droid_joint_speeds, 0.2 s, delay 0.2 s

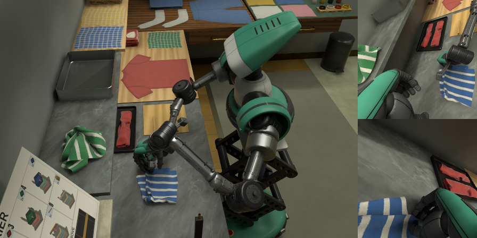R joints 71 -1 -88 75 30 -96 107, 512 89 16, -3 2 -100, 86 -51 -3, 14, tips 15 33 124, 21 61 125, 4 62 125, -12 61 121, -27 63 109. L joints 61 64 -23 107 90 -96 -12, 475 295 309, -8 9 -99, -69 71 12, 45, tips 15 -17 124, 21 -77 125, 4 -77 125, -13 -77 122, -28 -79 110. Torso joints 249. Base. Camera 440 1083 1210, -6 -75 -66, -100 8 0

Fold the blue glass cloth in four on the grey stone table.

[0.00, 0.01, 0.00, 0.02, 0.00, -0.01, 0.01, 1.00, 0.000, 0.024, -0.009, 0.000, -0.009, -0.006, 0.000, -0.009, -0.001, 0.000, 0.000, 0.000, 0.000, 0.000, 0.000, 0.00, 0.01, 0.00, 0.01, 0.00, 0.00, 0.01, 0.53, 0.000, 0.000, 0.000, 0.000, 0.000, 0.000, 0.000, 0.000, 0.000, 0.000, 0.000, 0.000, 0.000, 0.000, 0.000, 0.000, 0.000, 0.000, 0.00]
